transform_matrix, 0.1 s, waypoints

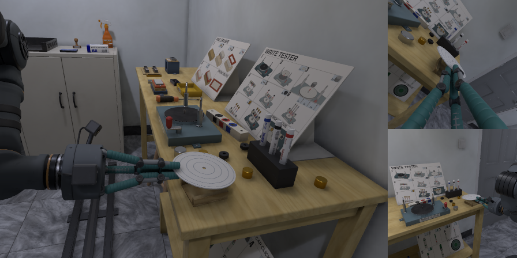R 304 -330 62, 2 -99 -13, 0 -13 99, 7. Base. Camera -97 -244 348, 87 -27 -42, -27 -96 6
matrix: 1.000 -0.003 0.015 0.304 0.015 -0.126 -0.992 -0.330 0.005 0.992 -0.126 0.062; gripper: 0.007
base: 0.000 0.000 0.000

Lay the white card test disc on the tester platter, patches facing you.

matrix: 1.000 -0.004 0.023 0.341 0.022 -0.122 -0.992 -0.328 0.007 0.993 -0.122 0.090
